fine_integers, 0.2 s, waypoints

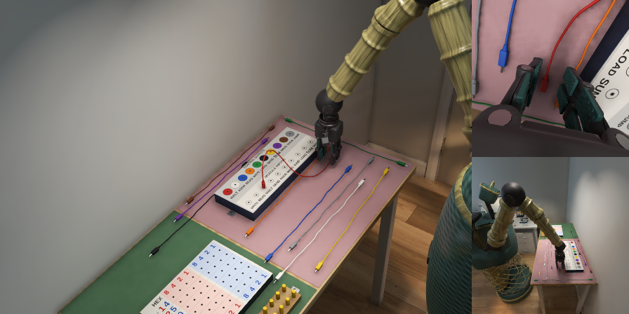R 592 -410 36, 0 -5 -100, 99 -15 1, 36. Base. Camera 189 974 1270, 37 -67 -65, -90 -42 -9
59190,-41016,3642,23517,20231,-544,3595,0,0,0

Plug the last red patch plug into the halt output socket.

58906,-40846,3507,23250,20537,-534,1993,2,0,2
